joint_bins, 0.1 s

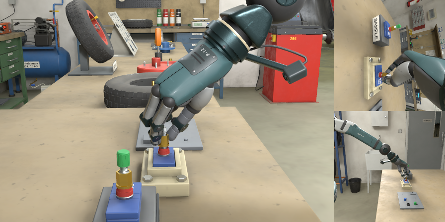R joints 13 13 108 12 -43, 620 -144 67, 16 -46 -87, 94 33 0, 3, tips 15 34 125, 16 60 126, 6 43 74. Torso joints 486. Camera 787 335 240, -32 -91 -26, -94 34 -1

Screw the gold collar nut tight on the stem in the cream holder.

128 130 124 134 137 0 128 128 128 128 128 128 128 128 128 128
